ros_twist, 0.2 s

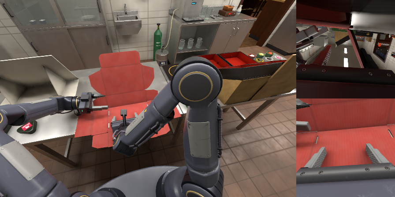R 414 19 17, 86 -1 -51, -2 -100 0, 100. L 509 109 57, -3 -99 -17, 100 -3 -2, 72. Base. Camera 48 -17 549, 65 -16 -74, -23 -97 0

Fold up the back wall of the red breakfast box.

right_twist: {linear: {x: 0.000, y: 0.000, z: 0.000}, angular: {x: 0.00, y: 0.00, z: 0.00}}
right_gripper: {position: 0.100}
left_twist: {linear: {x: 0.000, y: 0.000, z: 0.000}, angular: {x: 0.00, y: 0.00, z: 0.00}}
left_gripper: {position: 0.072}
cmd_vel: {linear: {x: 0.000, y: 0.000}, angular: {z: 0.00}}
